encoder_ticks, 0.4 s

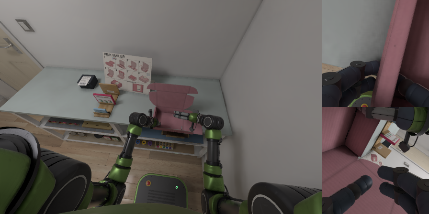R joints -1 -5 119 26 -76 -92, 518 -42 945, 30 91 -28, -53 41 74, 7, tips 0 -12 146, 12 11 147, -12 12 147. L joints -10 -7 117 30 -81 103, 484 120 821, 33 10 -94, 14 -99 -6, 7, tips 0 21 142, 12 -2 144, -12 -5 144. Torso joints 590. Base. Head 7 54. Camera 104 9 1586, 58 7 -81, 12 -99 0
2040,1990,3406,2348,1184,1004,7,0,-12,146,12,11,147,-12,12,147,1939,1963,3382,2387,1123,3220,7,0,21,142,12,-2,144,-12,-5,144,590,0,0,2048,2127,2666

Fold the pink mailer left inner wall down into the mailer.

2070,2019,3387,2330,1197,670,7,0,-12,146,12,11,146,-12,11,147,1938,1963,3379,2386,1124,3219,0,0,-1,133,12,18,131,-12,16,131,590,0,0,2048,2125,2666
